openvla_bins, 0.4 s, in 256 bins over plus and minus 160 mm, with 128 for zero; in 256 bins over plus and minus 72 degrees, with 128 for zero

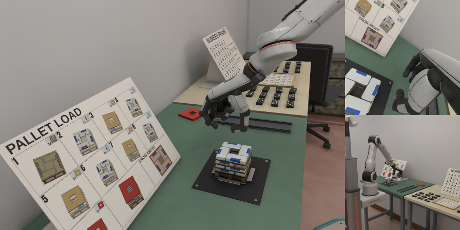R 164 48 819, 9 91 41, -84 -15 52, 23, tips 24 35 155, 24 97 156, 9 62 104, -14 58 91, -31 57 82. Base. Camera 483, -9 -90 -42

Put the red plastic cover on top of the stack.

109 105 213 130 136 132 43 128 128 128 128 128 128 128 128 128 128 127 129 128 127 130 128 128 128
